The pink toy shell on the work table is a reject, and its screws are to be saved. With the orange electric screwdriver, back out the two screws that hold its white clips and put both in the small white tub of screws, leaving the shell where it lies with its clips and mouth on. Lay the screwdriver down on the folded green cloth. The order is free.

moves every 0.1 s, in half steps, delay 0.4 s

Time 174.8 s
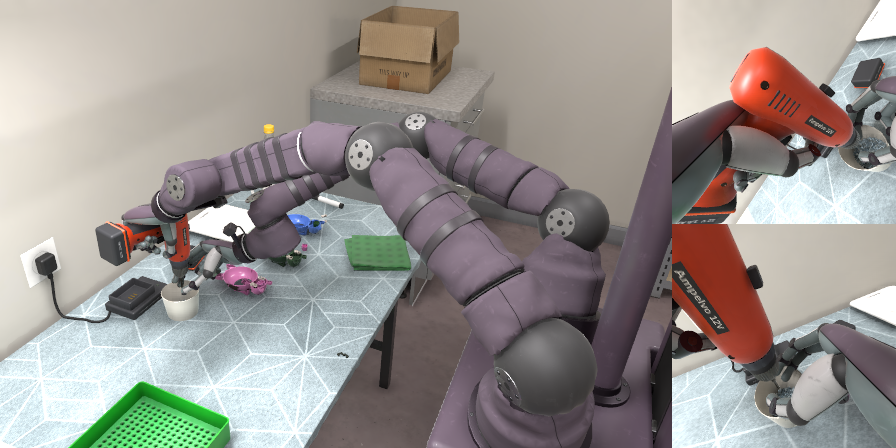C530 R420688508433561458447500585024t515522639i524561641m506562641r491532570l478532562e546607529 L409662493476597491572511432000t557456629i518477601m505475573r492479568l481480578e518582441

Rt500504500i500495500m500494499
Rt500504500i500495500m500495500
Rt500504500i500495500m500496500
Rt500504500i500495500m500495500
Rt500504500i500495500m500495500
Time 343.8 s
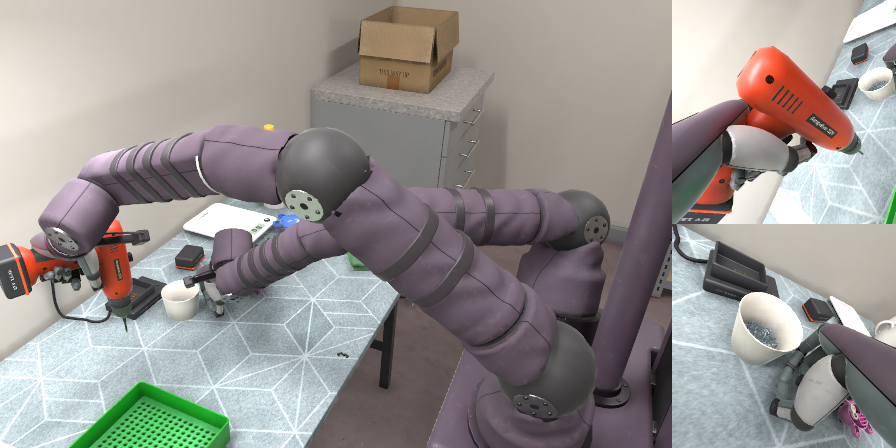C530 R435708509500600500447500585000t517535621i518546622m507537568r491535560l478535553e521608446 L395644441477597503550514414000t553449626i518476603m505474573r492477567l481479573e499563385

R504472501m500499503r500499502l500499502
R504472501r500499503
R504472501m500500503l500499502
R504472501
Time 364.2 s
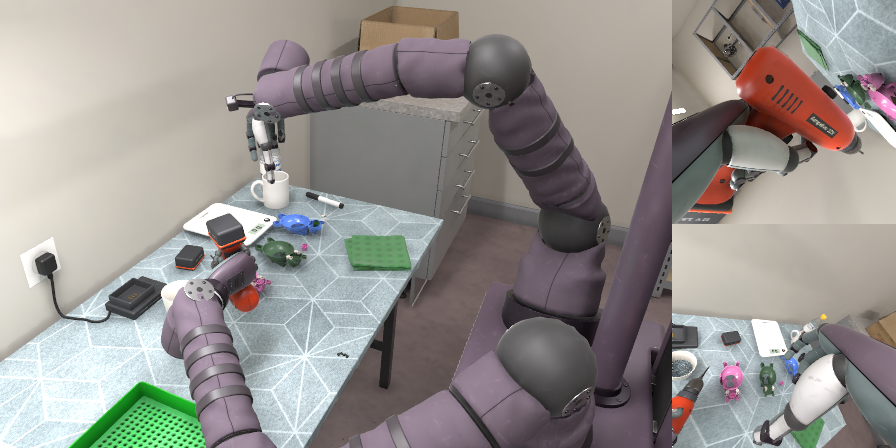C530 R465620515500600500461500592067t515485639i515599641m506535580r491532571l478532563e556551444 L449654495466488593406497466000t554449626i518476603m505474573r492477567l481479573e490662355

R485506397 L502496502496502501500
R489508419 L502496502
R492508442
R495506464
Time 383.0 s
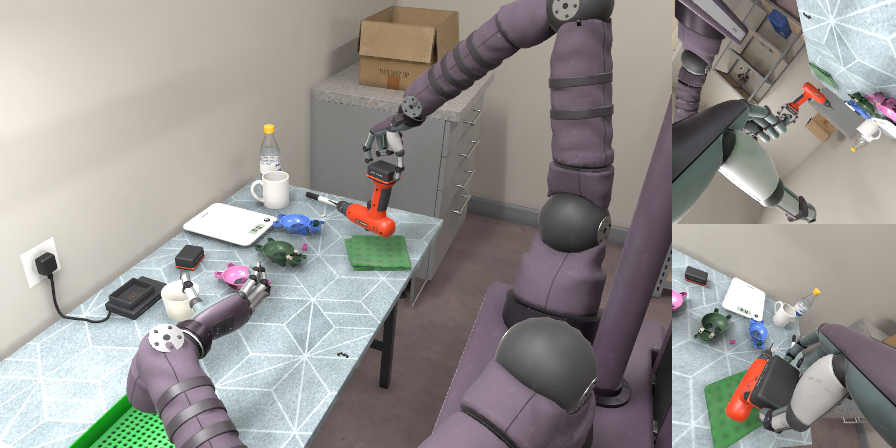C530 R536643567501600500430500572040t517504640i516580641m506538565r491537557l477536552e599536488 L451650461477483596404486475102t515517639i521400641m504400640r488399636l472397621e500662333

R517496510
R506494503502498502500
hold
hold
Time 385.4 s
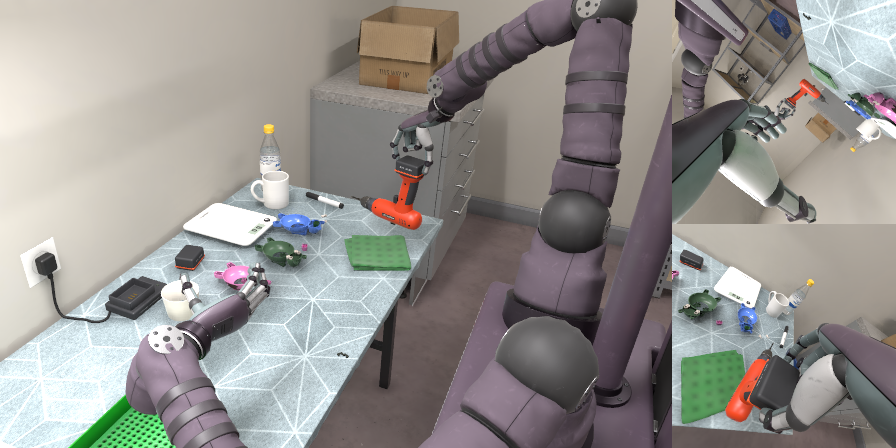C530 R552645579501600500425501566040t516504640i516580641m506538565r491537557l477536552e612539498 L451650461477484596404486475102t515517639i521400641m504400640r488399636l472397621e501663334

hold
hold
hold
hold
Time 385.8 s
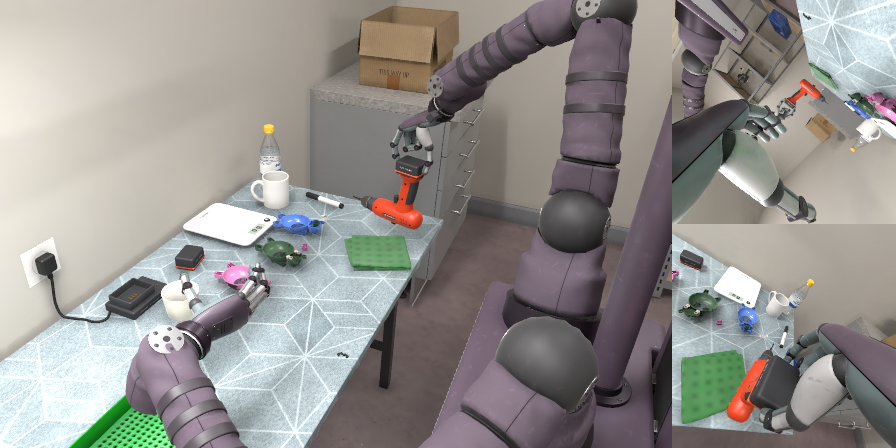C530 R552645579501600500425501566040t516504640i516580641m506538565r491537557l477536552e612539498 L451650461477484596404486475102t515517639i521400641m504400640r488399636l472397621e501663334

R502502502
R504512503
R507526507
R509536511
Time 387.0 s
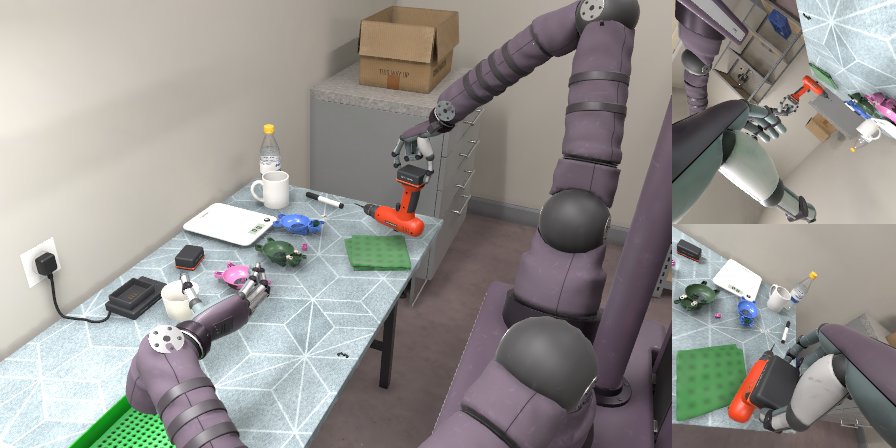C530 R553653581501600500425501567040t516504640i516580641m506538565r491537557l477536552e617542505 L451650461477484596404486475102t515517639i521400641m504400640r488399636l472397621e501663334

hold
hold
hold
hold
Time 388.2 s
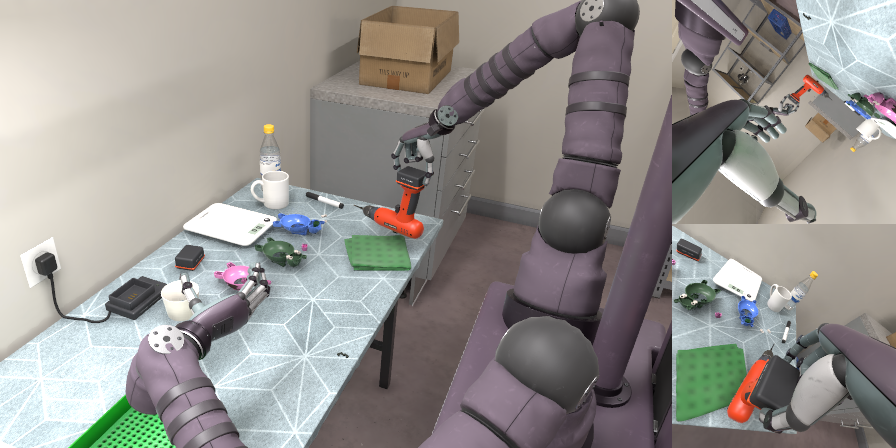C530 R553653581501600500425501566040t516504640i516580641m506538565r491537557l477536552e617543505 L451650461477484596404486475102t515517639i521400641m504400640r488399636l472397621e501663334

Re530512510
Re532514510
Re536516513
Re543520517
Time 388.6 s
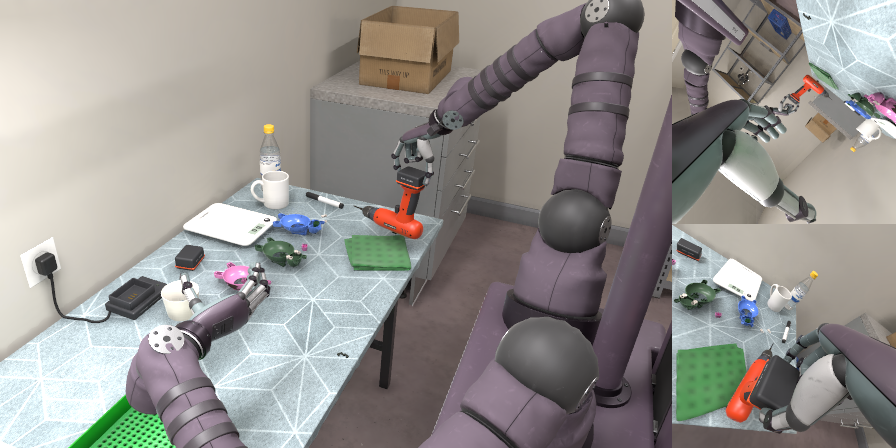C530 R553653581501600500425501566040t516504640i516580641m506538565r491537557l477536552e620544506 L451650461477484596404486475102t515517639i521400641m504400640r488399636l472397621e501663334

Re551526522
Re560536524
Re568546529
Re575556533
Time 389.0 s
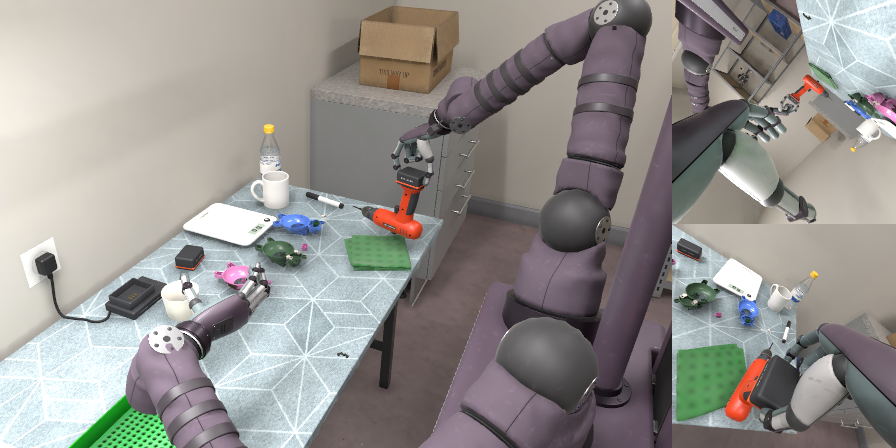C530 R553653581501600500425501566040t516504640i516580641m506538565r491537557l477536552e625546508 L451650461477484596404486475102t515517639i521400641m504400640r488399636l472397621e501663334

R500494500e569558533
R500498500e548544526
R500502500
R500506498
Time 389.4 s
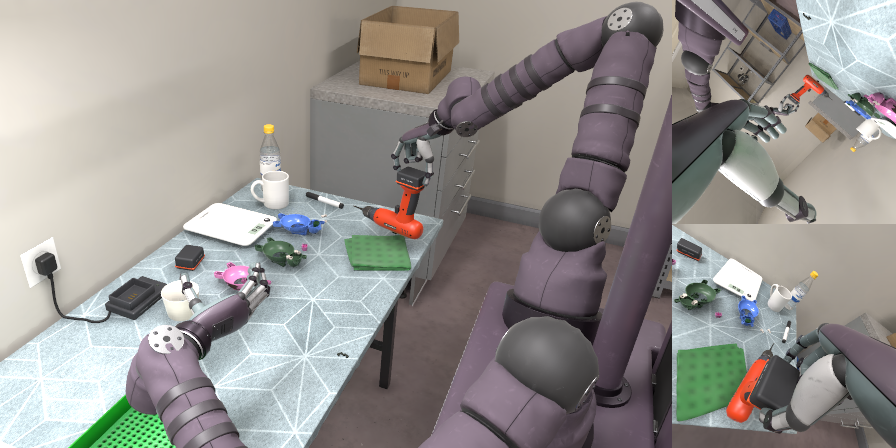C530 R553654581501600500425501566040t516504640i516580641m506538565r491537557l477536552e634551511 L451650461477484596404486475102t515517639i521400641m504400640r488399636l472397621e501663334

R502508498
R502508498
R502508498
R502510498
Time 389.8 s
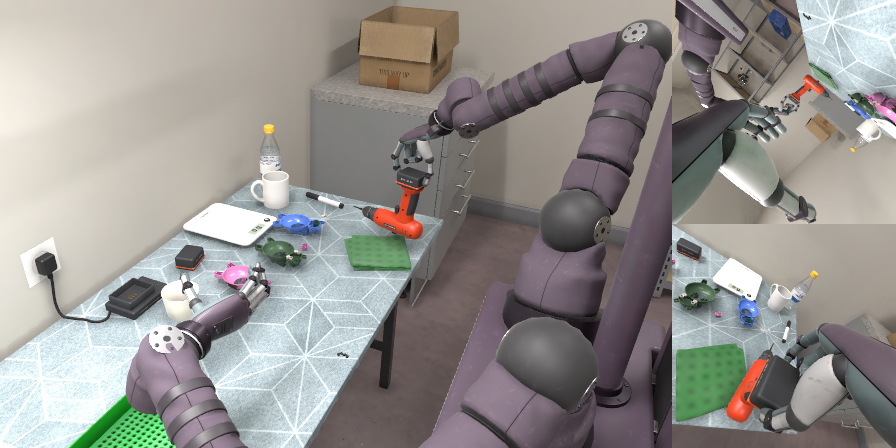C530 R553654581501600500425501567040t516504640i516580641m506538565r491537557l477536552e642558516 L451650461477484596404486475102t515517639i521400641m504400640r488399636l472397621e501663334

R502514498
R502498500i502461488
hold
hold
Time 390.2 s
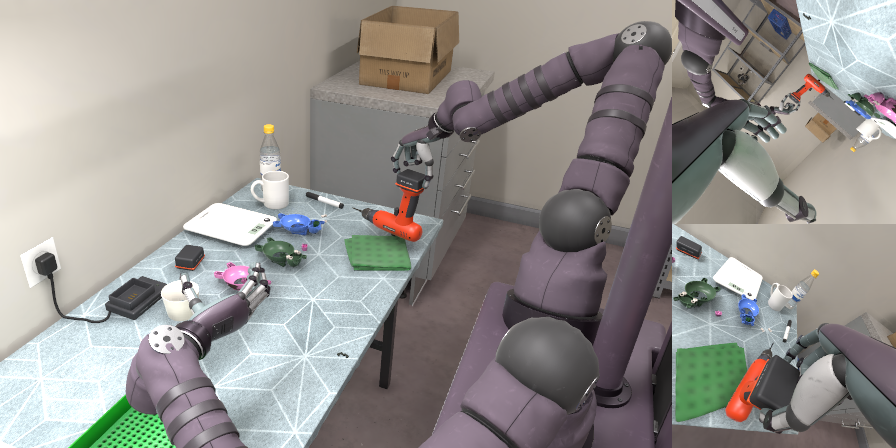C530 R553656581501600500425500566040t516504640i516580641m506538565r491537557l477536552e642559517 L451650461477483596404486475102t515517639i521400641m504400640r488399636l472397621e501663334

hold
hold
hold
hold
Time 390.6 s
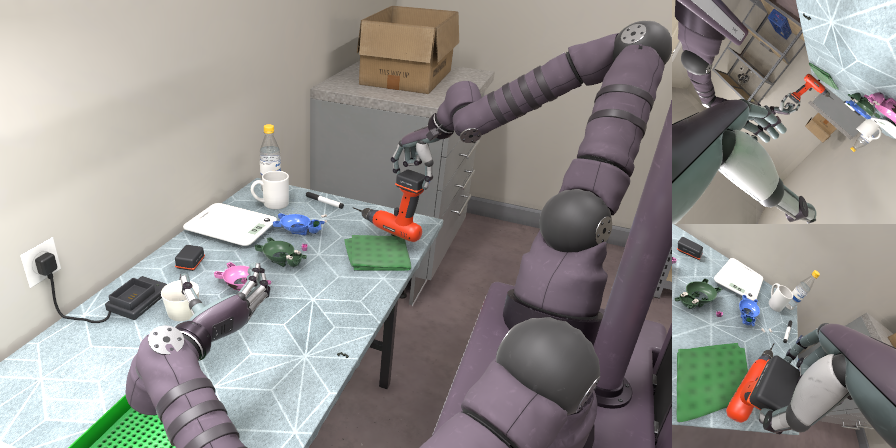C530 R553656581500600500425500566040t516504640i516580641m506538565r491537557l477536552e642558517 L451650461477483596404486475102t515517639i521400641m504400640r488399636l472397621e501663334

hold
hold
hold
hold
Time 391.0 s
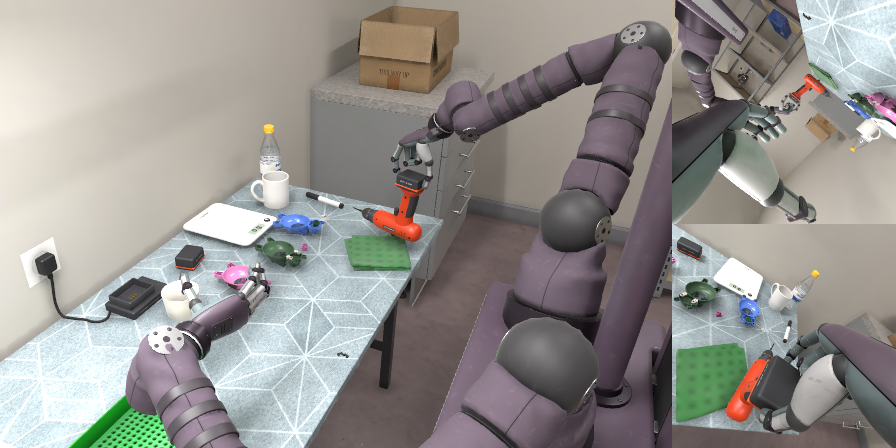C530 R553656581501600500425500566040t517504640i515580641m506538565r491537557l477536552e642558517 L451650461477484596404486475102t515517639i521400641m504400640r488399636l472397621e501663334

hold
hold
hold
hold
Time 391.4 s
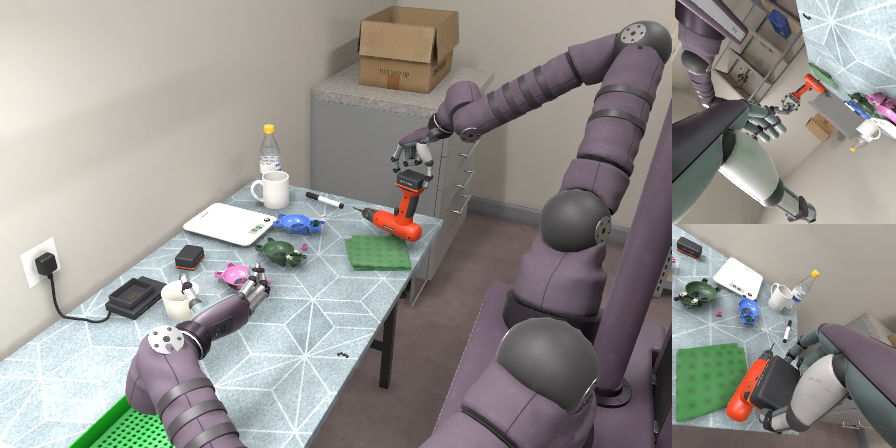C530 R553656581500600500425500566040t517504640i515580641m506538565r491537557l477536552e642558517 L451650461477484596404486475102t515517639i521400641m504400640r488399636l472397621e501663334

hold
hold
hold
hold
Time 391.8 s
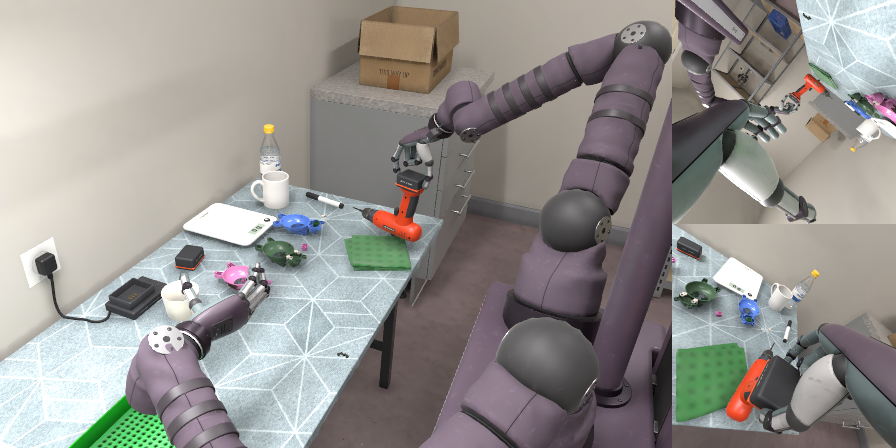C530 R553656581500600500425500566040t517504640i515580641m506538565r491537557l477536552e642558517 L451650461477484596404486475102t515517639i521400641m504400640r488399636l472397621e500663334

R497500496
R493502491
R483506480
R474510471500502502500
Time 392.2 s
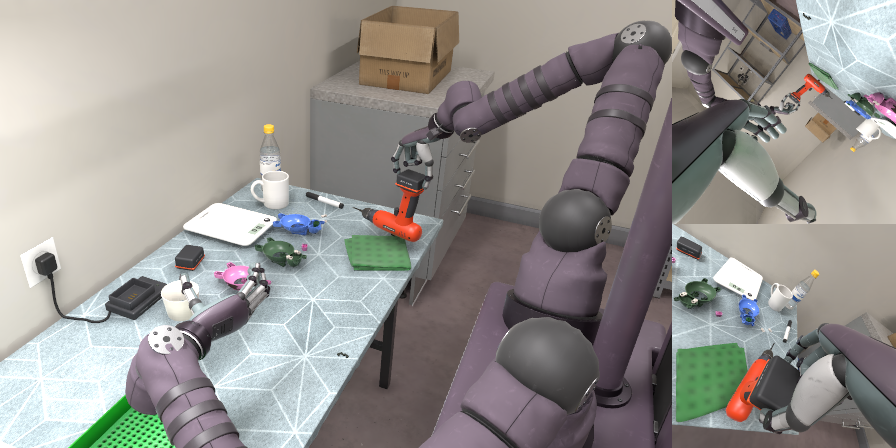C530 R553656581500600500425500566040t517504640i515580641m506538565r491537557l477536552e642558517 L451650461477484596404486475102t515517639i521400641m504400640r488399636l472397621e500663334

R465516460
R460520455
R457526449t501540492
R455530449
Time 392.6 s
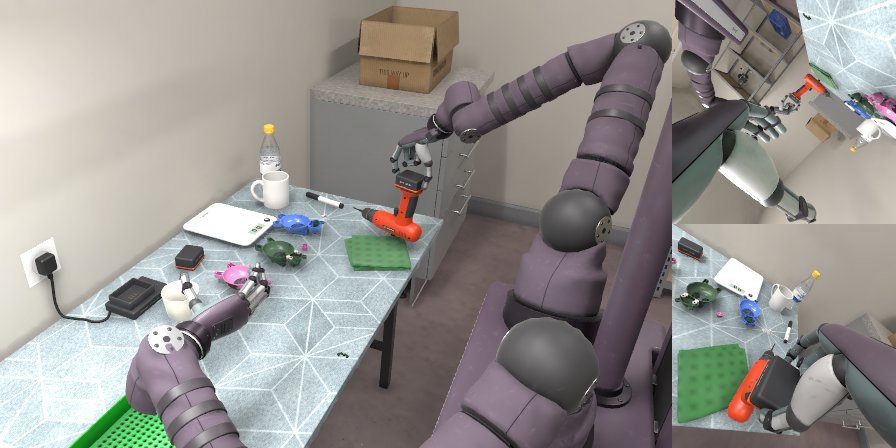C530 R552656580500600500425500566040t516504640i515580641m506538565r491537557l477536552e641558517 L451650461477483596404486475102t515517639i521400641m504400640r488399636l472397621e500663334

R457536451
R457538451
R460542453
R460544455
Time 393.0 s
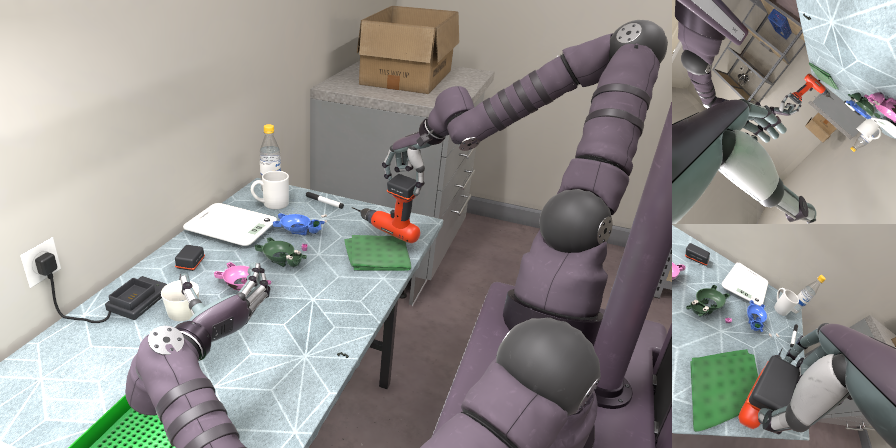C530 R546657573500600500426500567040t517503640i515579640m506538565r491537557l477536552e640559518 L451650461477483596404486474102t515517639i521400641m504400640r488399636l472397621e501663334

R462548457
R464550456
R464552458
R464548456
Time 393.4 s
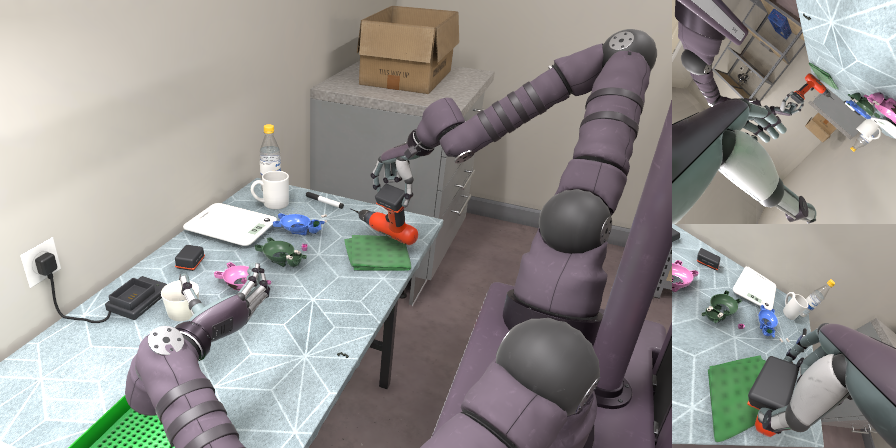C530 R538661565500600500426500567040t518504640i515580640m506538565r491537557l477536552e640564525 L451650461477483596404486474102t515517639i521400641m504400640r488399636l472397621e501663334

R464550458
R467554460e468562549
R469556464
R473558465
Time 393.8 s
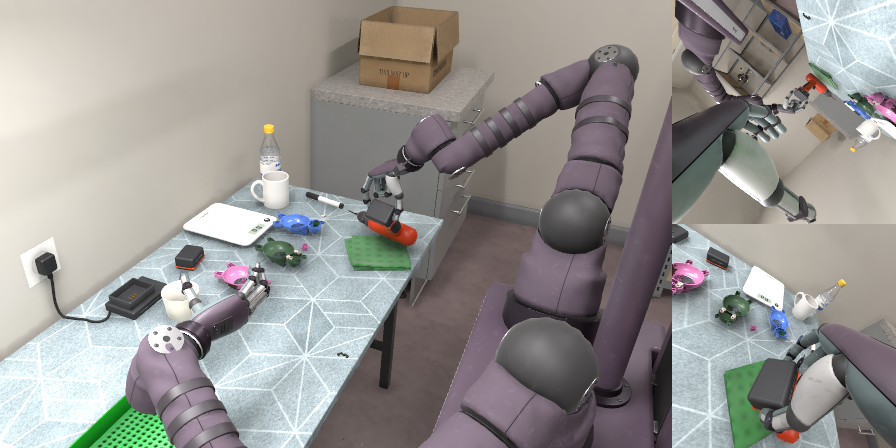C530 R533669559500600500426500567040t516504640i515580641m506538565r491537557l477536552e638573533 L451650461477484596404486475102t515517639i521400641m504400640r488399636l472397621e500663334

R476558471
R481556474
R483552480
R488550483
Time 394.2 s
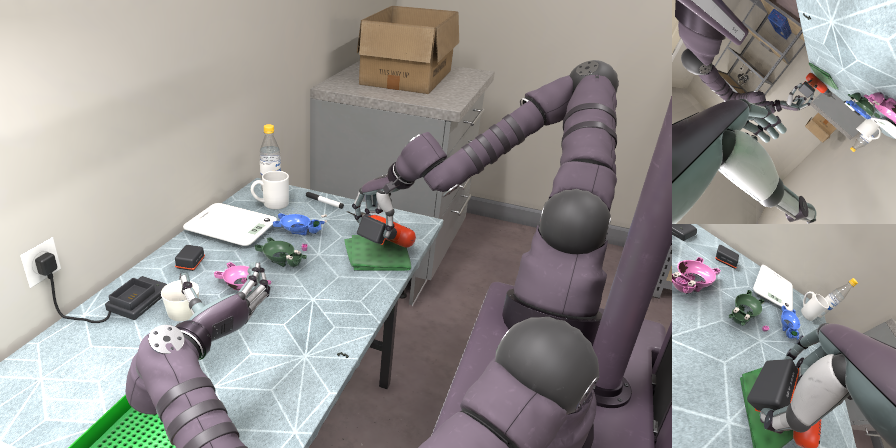C530 R527677553500600501426500567040t515505640i515580641m506538565r491537557l477536552e633583541 L451650461477484596404486475102t515517639i521400641m504400640r488399636l472397621e501663334

R490544485
R492538487e486538514
R495528491
R497520492
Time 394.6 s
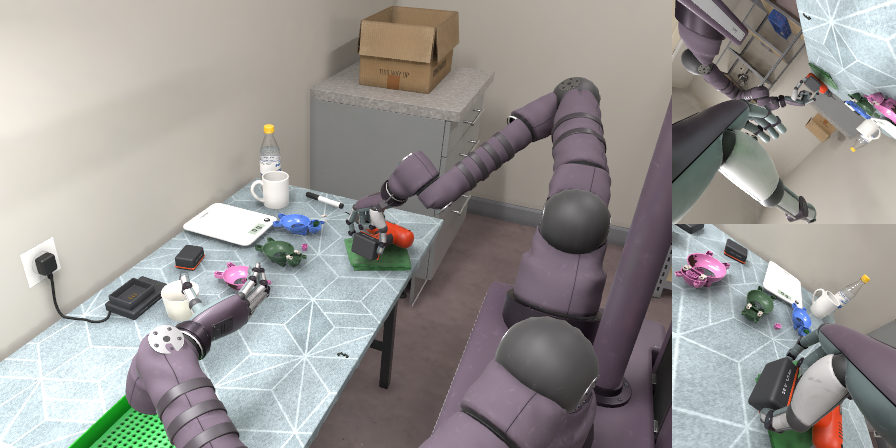C530 R524686549500600501426500567040t515505640i515581641m506538565r491537557l477536552e630593546 L451650461477484596404486474102t515517639i521400641m504400640r488399636l472397621e501663334

R497510496
hold
hold
hold
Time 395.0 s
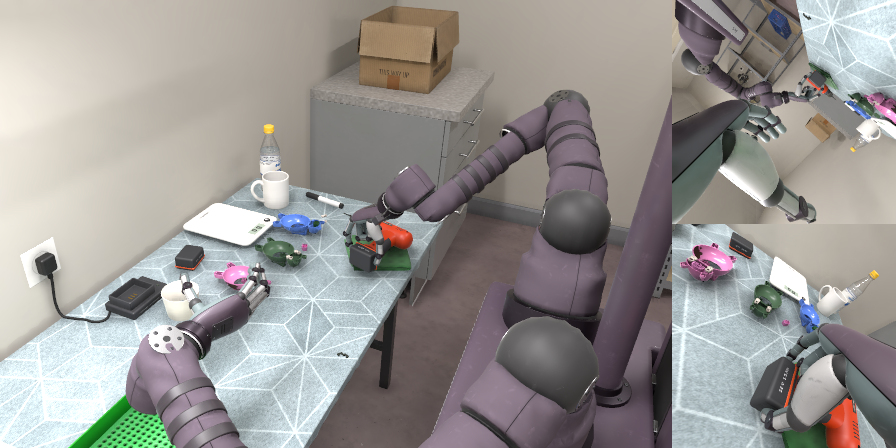C530 R522692547500600501426500567040t515505640i515581641m506538565r491537557l477536552e627600549 L451650461477484596404486475102t515517639i521400641m504400640r488399636l472397621e501663334

hold
hold
hold
hold
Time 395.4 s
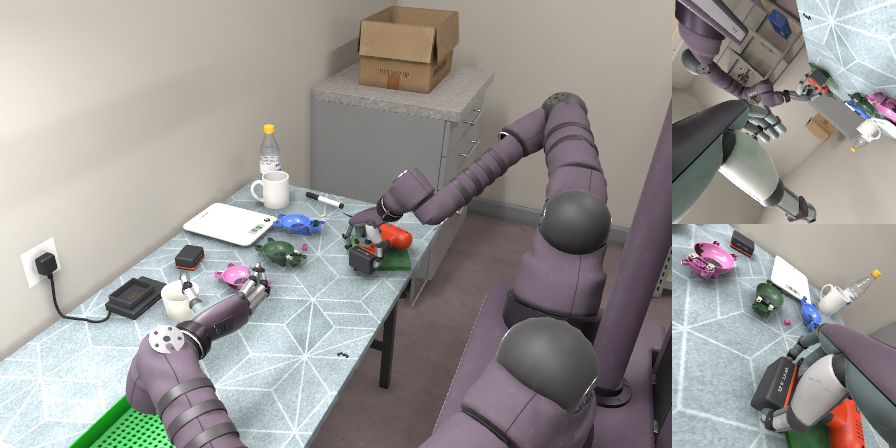C530 R522693547500600501426500567040t515505640i515581641m506538565r491537557l477536552e627601549 L451650461477484596404486475102t515517639i521400641m504400640r488399636l472397621e501663334

hold
hold
hold
hold
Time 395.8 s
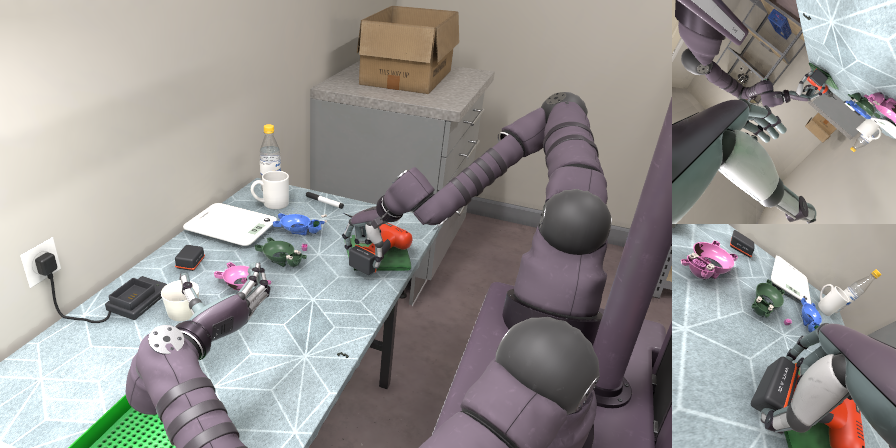C530 R522693547500600501426500567040t515505640i515581641m506538565r491537557l477536552e627601549 L451650461477484596404486475102t515517639i521400641m504400640r488399636l472397621e501663334

R502498500500500500500
hold
hold
hold
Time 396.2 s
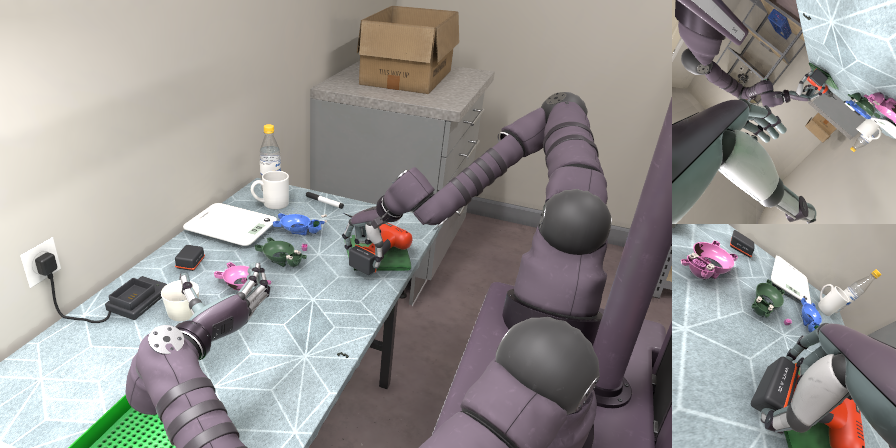C530 R522693547500600501426500567040t515505640i515581641m506538565r491537557l477536552e627601549 L451650461477484596404486475102t515517639i521400641m504400640r488399636l472397621e501663334

Rt502536494i503461488
Rt501518499i502481497
Rt500499500i500501500
Rt500498500i500503500
Rt500496500i500504500
Rt500489500i500511500m500499504r500498503l501498503
Rt500483499i500516499m500497508r500498506l501498505
Rt500488499i500511499m500497509r500498506l501498505
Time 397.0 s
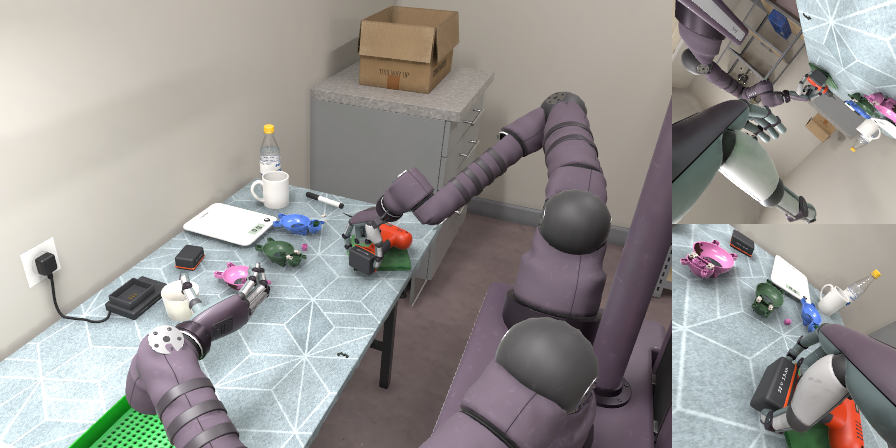C530 R522693547500600501426500567041t515503640i515581641m506538565r491537557l477536552e626601549 L451650461477484596404486475102t515517639i521400641m504400640r488399636l472397621e501663334

Ri500504500m500499509r500499507l500499506
Rm500500506r500498506l500498505
Rt500501500m500500504r500498505l500499504
Rm500500502r500499503
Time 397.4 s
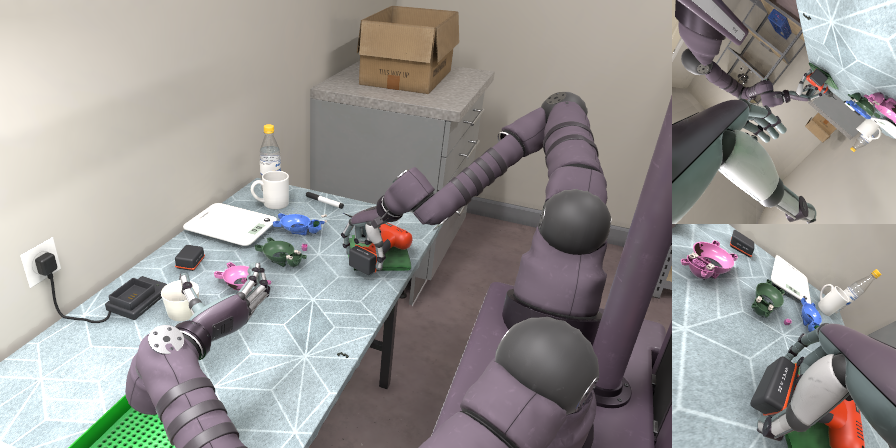C530 R522693547500600501426500567058t515492640i515593641m506536569r491535560l477534555e627601549 L451650461477484596404486475102t515517639i521400641m504400640r488399636l472397621e501663334

Rl500500501
hold
hold
hold
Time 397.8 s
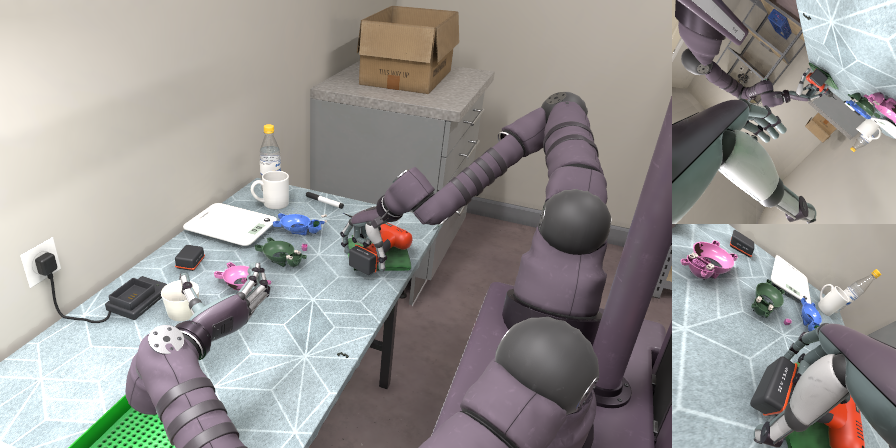C530 R522693547500600501426500567065t515487639i515597641m506535579r491532569l478532562e627601549 L451650461477484596404486475102t515517639i521400641m504400640r488399636l472397621e501663334

hold
R500500498
hold
R499500496498498500500
hold
R500498498
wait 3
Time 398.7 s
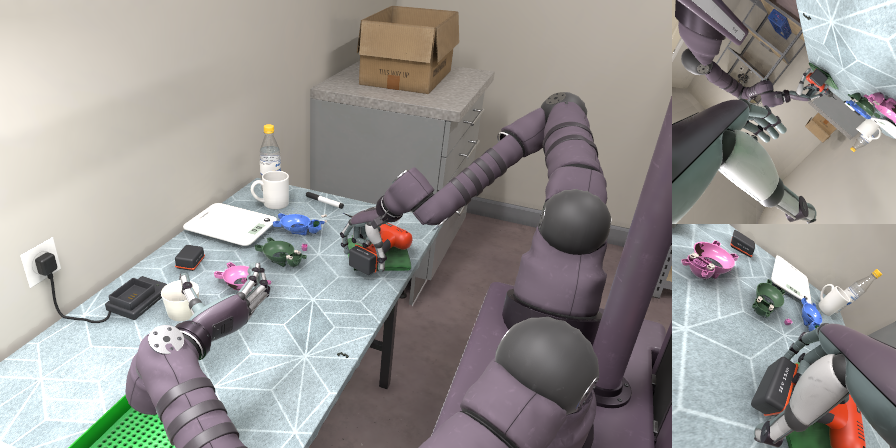C530 R522694547500600500426500567064t515487639i515597641m506535580r491532570l478532562e627601549 L451650461477484596404486475102t515517639i521400641m504400640r488399636l472397621e501663334

R502492498
R502486498
R502470498
R500456498
R500440498
R502428498e505430475
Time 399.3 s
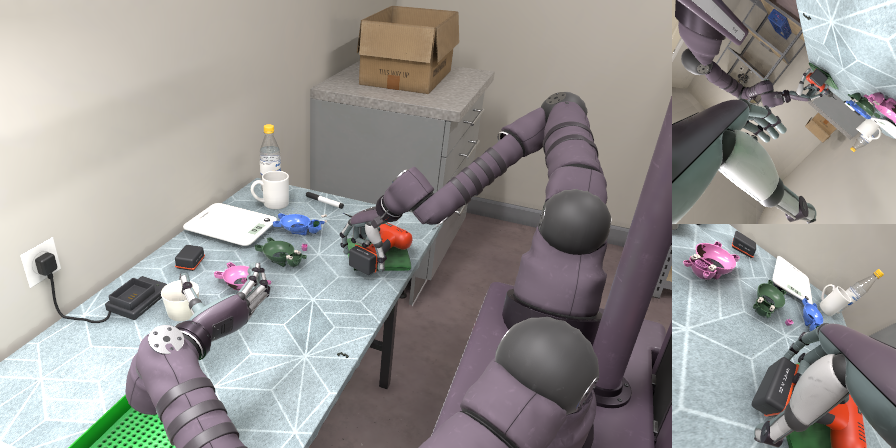C530 R522693547500600500425500567064t515487639i515597641m506535580r491532570l478532562e627601549 L451650461477484596404486475102t515517639i521400641m504400640r488399636l472397621e501663334

R506418497e508416467
R511408494
R519398491
R527394488
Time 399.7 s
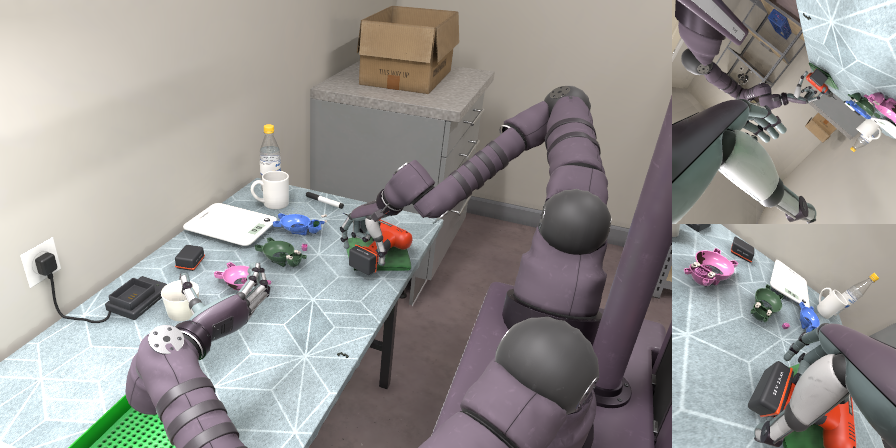C530 R522688547500600500425500567064t515487639i515597641m506535580r491532570l478532562e627597548 L451650461477483596404486475102t515517639i521400641m504400640r488399636l472397621e501663334

R530396484
R532404484
R526424484500500500500
R521444487
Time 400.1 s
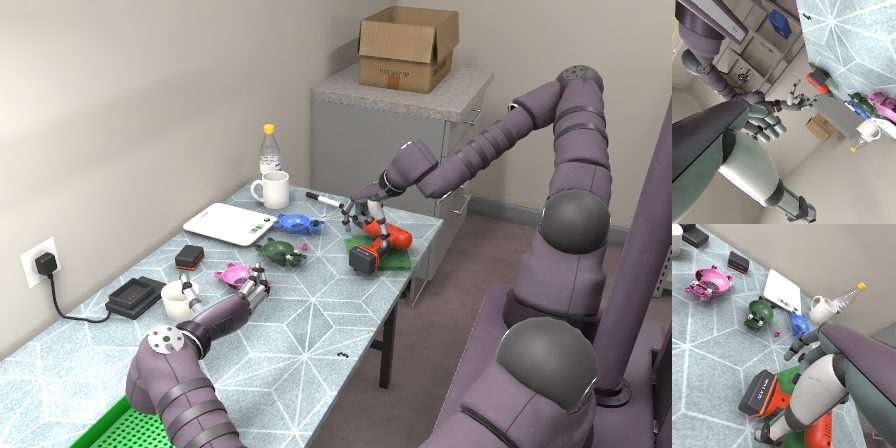C530 R523675546500600500426500567064t515487639i515597641m506535580r491532570l478532562e629583542 L451650461477483596404486475102t515517639i521400641m504400640r488399636l472397621e501663334

R513466492
hold
hold
hold
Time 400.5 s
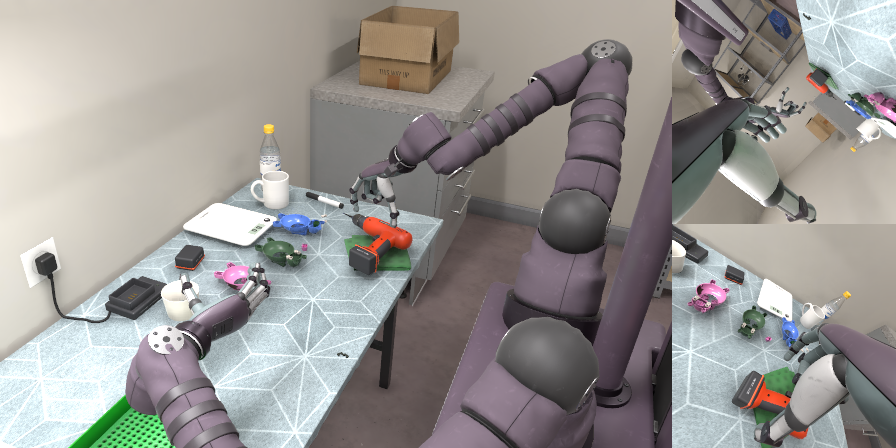C530 R527660544500600500426500567064t515487639i515597641m506535580r491532570l478532562e635569531 L451650461477483596404486475102t515517639i521400641m504400640r488399636l472397621e501663334

hold
hold
hold
hold
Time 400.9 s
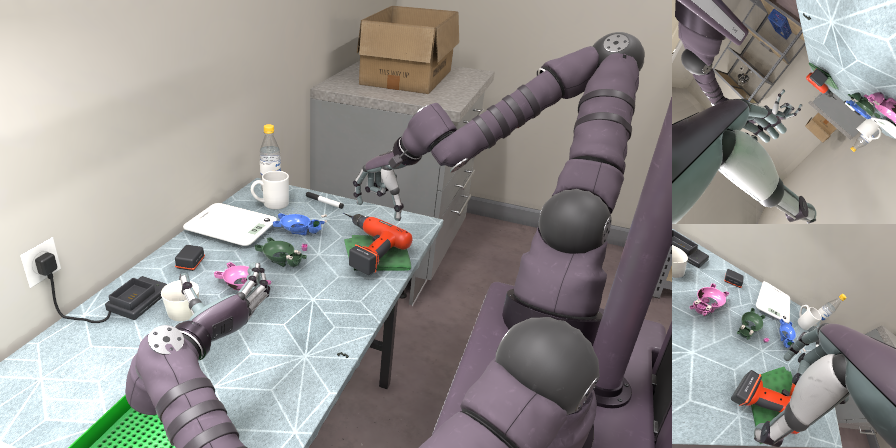C530 R529656543500600500426500567064t515487639i515597641m506535580r491532570l478532562e637566527 L451650461477483596404486475102t515517639i521400641m504400640r488399636l472397621e501663334

hold
hold
hold
hold
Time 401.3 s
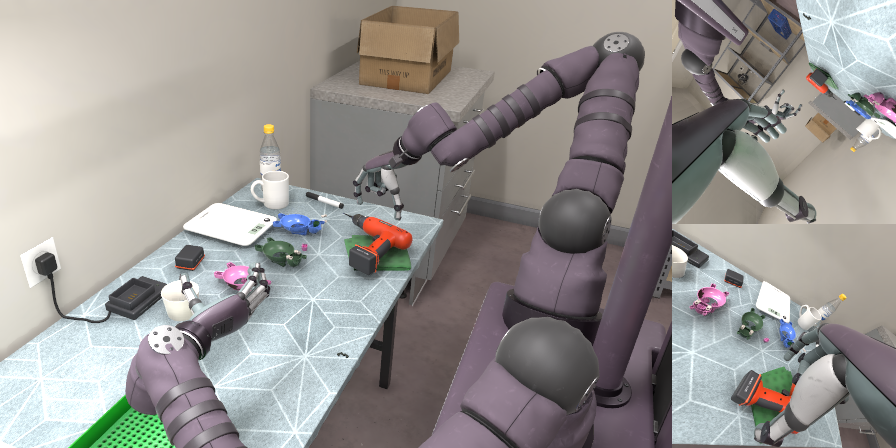C530 R529656543500600500426500567064t515487639i515597641m506535580r491532570l478532562e637565527 L451650461477484596404486475102t515517639i521400641m504400640r488399636l472397621e501663334

hold
hold
hold
hold
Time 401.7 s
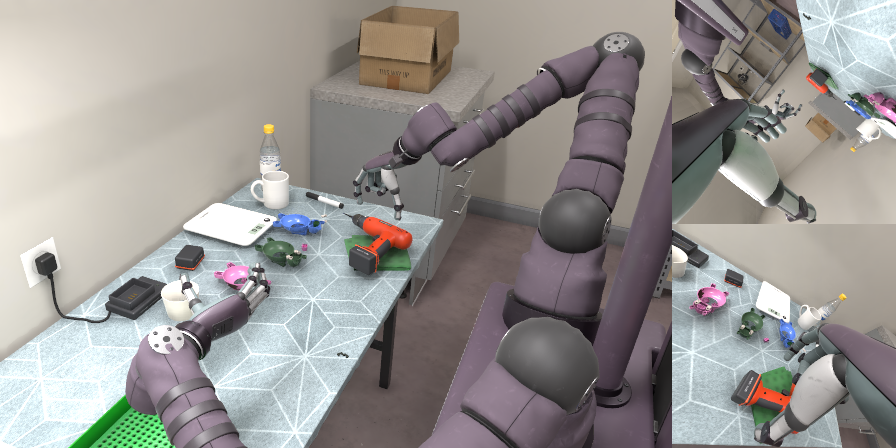C530 R529656543500600500426500567064t515487639i515597641m506535580r491532570l478532562e637565527 L451650461477484596404486475102t515517639i521400641m504400640r488399636l472397621e501663334

done
